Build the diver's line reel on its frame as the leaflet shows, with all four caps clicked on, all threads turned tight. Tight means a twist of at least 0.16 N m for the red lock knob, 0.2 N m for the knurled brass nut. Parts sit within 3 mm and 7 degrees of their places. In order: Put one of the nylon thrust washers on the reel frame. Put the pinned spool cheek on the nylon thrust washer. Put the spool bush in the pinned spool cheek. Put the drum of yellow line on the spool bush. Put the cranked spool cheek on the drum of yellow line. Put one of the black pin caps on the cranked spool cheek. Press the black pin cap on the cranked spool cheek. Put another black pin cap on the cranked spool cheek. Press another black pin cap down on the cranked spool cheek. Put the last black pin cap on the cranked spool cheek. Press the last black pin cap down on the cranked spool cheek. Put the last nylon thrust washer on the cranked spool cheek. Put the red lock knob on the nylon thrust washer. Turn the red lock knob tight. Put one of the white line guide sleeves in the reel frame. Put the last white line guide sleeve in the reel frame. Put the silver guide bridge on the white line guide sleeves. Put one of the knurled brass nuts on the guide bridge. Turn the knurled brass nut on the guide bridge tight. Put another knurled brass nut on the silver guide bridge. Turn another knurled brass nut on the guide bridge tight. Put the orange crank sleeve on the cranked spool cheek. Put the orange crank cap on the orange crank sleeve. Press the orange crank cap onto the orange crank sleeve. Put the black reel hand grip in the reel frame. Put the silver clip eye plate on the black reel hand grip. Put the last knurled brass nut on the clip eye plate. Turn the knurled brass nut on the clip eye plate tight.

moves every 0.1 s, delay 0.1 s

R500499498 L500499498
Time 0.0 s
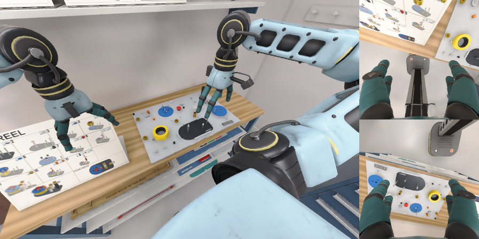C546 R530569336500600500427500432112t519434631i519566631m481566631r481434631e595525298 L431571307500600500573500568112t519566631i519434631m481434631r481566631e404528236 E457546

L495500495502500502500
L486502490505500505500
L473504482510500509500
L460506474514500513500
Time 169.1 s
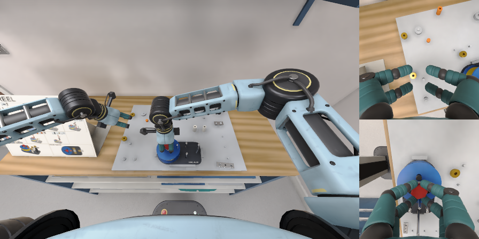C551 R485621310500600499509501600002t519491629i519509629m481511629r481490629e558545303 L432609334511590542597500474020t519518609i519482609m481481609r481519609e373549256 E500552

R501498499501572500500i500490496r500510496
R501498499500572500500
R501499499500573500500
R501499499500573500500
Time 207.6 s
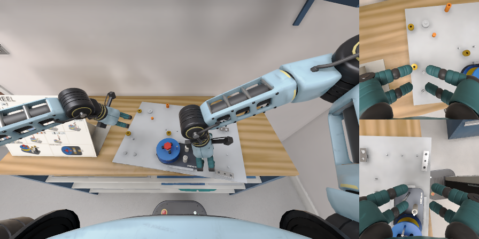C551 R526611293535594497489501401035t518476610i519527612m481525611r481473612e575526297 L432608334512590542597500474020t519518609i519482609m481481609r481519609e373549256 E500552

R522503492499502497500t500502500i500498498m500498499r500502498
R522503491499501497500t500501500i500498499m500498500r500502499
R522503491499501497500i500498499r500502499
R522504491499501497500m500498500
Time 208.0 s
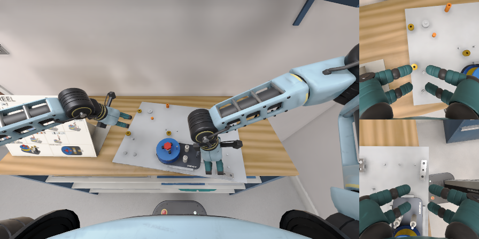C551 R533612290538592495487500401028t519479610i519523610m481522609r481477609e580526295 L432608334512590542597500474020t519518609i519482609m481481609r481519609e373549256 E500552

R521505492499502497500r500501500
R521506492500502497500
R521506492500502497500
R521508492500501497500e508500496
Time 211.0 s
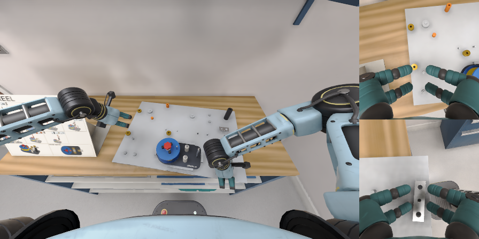C551 R551640284545589492482500402026t519479609i519521609m481521609r481479609e590549295 L432608334511590542597500474020t519518609i519482609m481481609r481519609e373549256 E500552

Rt500505500i500495500m500495500r500505500
Rt500505500i500495500m500495500r500505500
Rt500505500i500495500m500495500r500505500
Rt500505500i500495500m500495500r500505500
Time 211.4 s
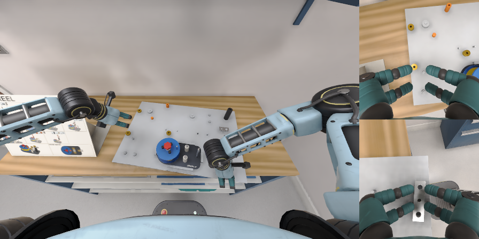C551 R551640284545589492482500402013t519486610i519515609m481515609r481485609e590549295 L432608334511590542597500474020t519518609i519482609m481481609r481519609e373549256 E500552

Rt500505500i500495500m500500499r500499500
Rt500505499i500495500r500499499
Rt500505499i500495500m500501499
Rt500505500i500495500
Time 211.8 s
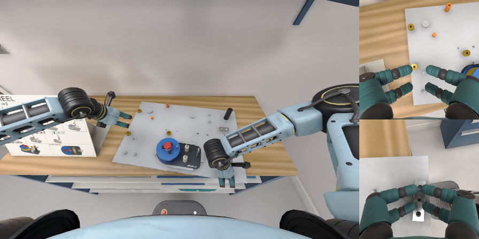C551 R551640284545589492482500402002t519491609i519510609m481514609r481485609e590549295 L432608334511590542597500474020t519518609i519482609m481481609r481519609e373549256 E500552

Rt500501500i500499500m500499500r500501500
Rt500501499i500497498m500496499r500504499
hold
R501502499
Re503509499
R501496499e507509495
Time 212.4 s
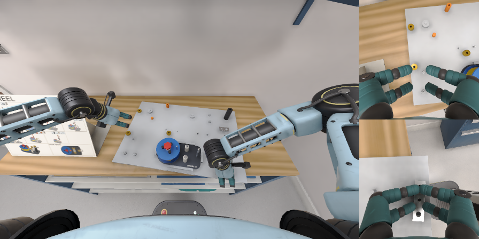C551 R551640284545589492482500402000t519494609i519507609m481513609r481486609e590549295 L432608334511590542597500474020t519518609i519482609m481481609r481519609e373549256 E500552

R501488499e510505494
R501480499e510497495
R501478499e506489496 Le501496501
R501484499
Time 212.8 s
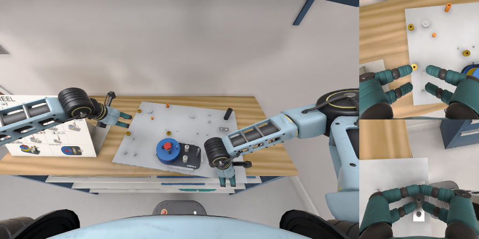C551 R551636284545589492482500402000t519494609i519507609m481513609r481486609e594550293 L432609334511590542597500474020t519518609i519482609m481481609r481519609e373549256 E500552

hold
hold
hold
hold
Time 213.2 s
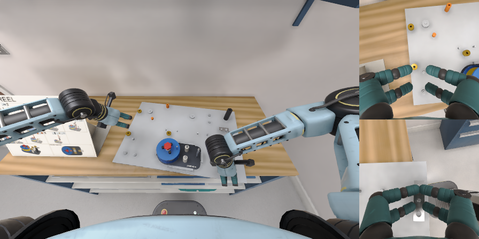C551 R551633284545589492482500402000t519494609i519507609m481513609r481486609e594549293 L432609334511590542597500474020t519518609i519482609m481481609r481519609e373549256 E500552

hold
R500487499
R499473499500499500500
R495458502500495500500
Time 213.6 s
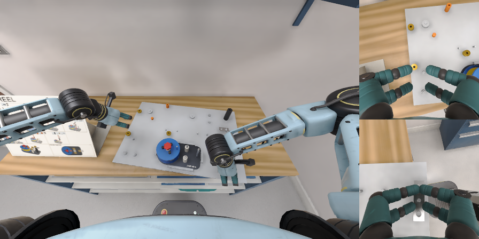C551 R551631284545589492482500402000t519494609i519507609m481513609r481486609e594548292 L432609334511590542597500474020t519518609i519482609m481481609r481519609e373549256 E500552

R490453506500488500500i500499499
R480460512499477500500
R471472518499467499500
R465485521499461499500
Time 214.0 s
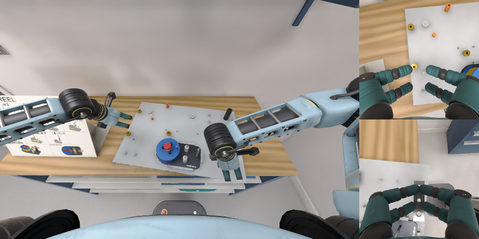C551 R546616288545589500501500400000t519494609i519507609m481513609r481486609e594540292 L432609334511590542597500474020t519518609i519482609m481481609r481519609e373549256 E500552

R462492522500459499500
R462496522500459500500e468491512
R461497521500459500500e470490509
R461498521499458501500i500498498
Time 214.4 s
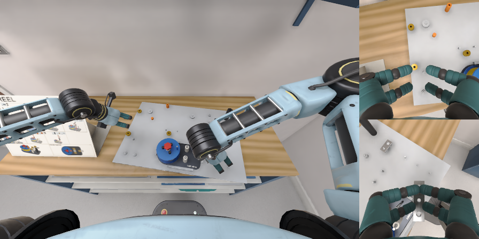C551 R533613296541589521549499413000t519494609i519507609m481513609r481486609e582537297 L432609334511590541597500474020t519518609i519482609m481481609r481519609e373549256 E500552

R460498521500458501500
R459498520500458501500i500498499
R459501519500459501500i500498499
R461512518500461500500
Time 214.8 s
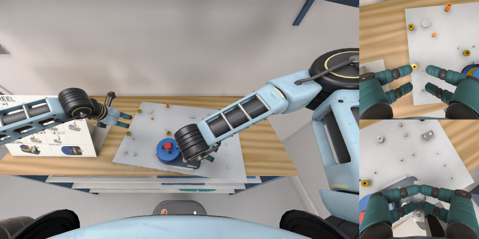C551 R518612304526589538585498448000t519494609i519507609m481513609r481486609e573534299 L432608334511590542597500474020t519518609i519482609m481481609r481519609e373549256 E500552

R465523515500464501500
R476530510500475501500
R488529504
R497520500501495501500
